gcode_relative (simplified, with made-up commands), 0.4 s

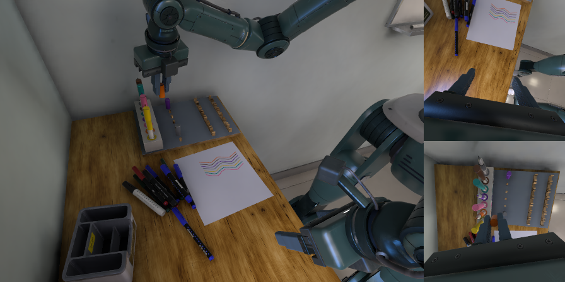R 473 -436 173, 5 -27 -96, -98 -18 0, 15. L 373 -1 131, 0 -50 -87, -100 2 -1, 80. Base. Camera 603 86 501, -34 -63 -70, -89 45 4

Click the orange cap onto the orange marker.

T1 G91 G1 X43.3 Y-0.7 Z-1.8 A0.0 B0.0 C0.0 S0.0
